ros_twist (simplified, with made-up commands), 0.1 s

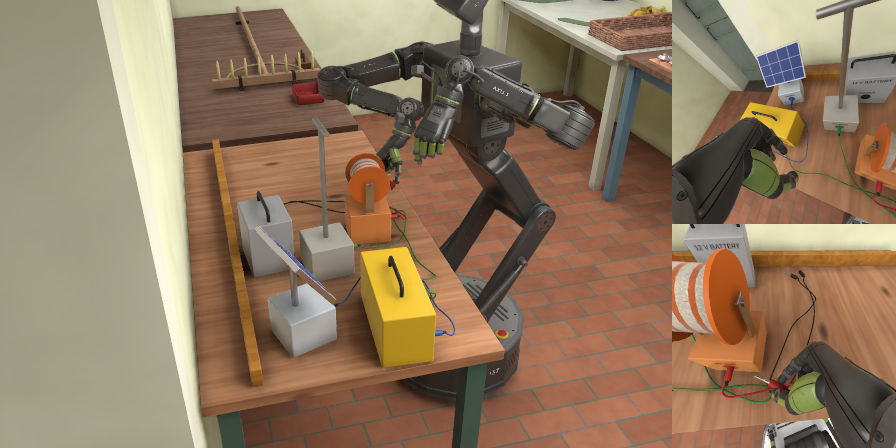R 314 48 929, 4 55 -84, 75 -57 -34, 2, tips 17 34 125, 16 57 125, 7 45 62, -10 44 55, -22 42 50. L 401 334 1157, -7 -23 -97, -87 -47 17, 17, tips 15 -24 124, 15 -68 125, 6 -44 75, -10 -40 66, -21 -39 60. Base. Camera 1250 1574 1891, -37 -76 -53, -89 45 -3

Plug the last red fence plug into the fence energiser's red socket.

right_twist: {linear: {x: -0.002, y: -0.009, z: 0.001}, angular: {x: 0.00, y: 0.00, z: 0.00}}
right_gripper: {position: 0.000}
right_thumb: {thumb_x: 0.000, thumb_y: 0.000, thumb_z: 0.000}
right_index: {index_x: 0.000, index_y: 0.000, index_z: 0.000}
right_middle: {middle_x: 0.000, middle_y: 0.000, middle_z: 0.000}
right_ring: {ring_x: 0.000, ring_y: 0.000, ring_z: 0.000}
right_little: {little_x: 0.000, little_y: 0.000, little_z: 0.000}
left_twist: {linear: {x: 0.000, y: -0.011, z: 0.003}, angular: {x: 0.00, y: 0.00, z: 0.00}}
left_gripper: {position: 0.017}
left_thumb: {thumb_x: 0.000, thumb_y: 0.000, thumb_z: 0.000}
left_index: {index_x: 0.000, index_y: 0.000, index_z: 0.000}
left_middle: {middle_x: 0.000, middle_y: 0.000, middle_z: 0.000}
left_ring: {ring_x: 0.000, ring_y: 0.000, ring_z: 0.000}
left_little: {little_x: 0.000, little_y: 0.000, little_z: 0.000}
cmd_vel: {linear: {x: 0.000, y: 0.051}, angular: {z: -0.04}}
